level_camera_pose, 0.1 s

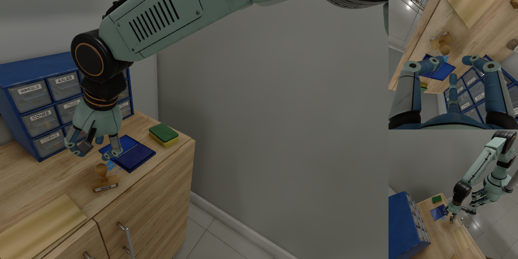R -209 347 382, -29 95 13, -86 -32 40, 41, tips 0 -29 146, 25 14 147, -24 14 146. Camera 1271, 4 58 81, 100 -8 0
R448587345471595513414468540041t500500500i500500500m500500500

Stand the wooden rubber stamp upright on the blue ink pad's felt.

R448586345471595513414468540042m499501500
